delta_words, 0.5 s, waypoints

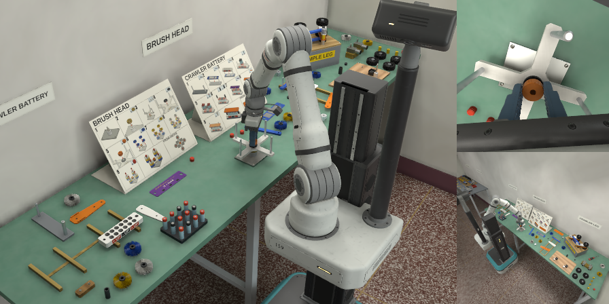R 94 1166 1722, -1 100 0, -23 0 -97, 29. Base. Camera 1239, 0 58 82, 100 0 0

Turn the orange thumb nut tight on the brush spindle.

R near 1 cw 44 close 7 B500500500
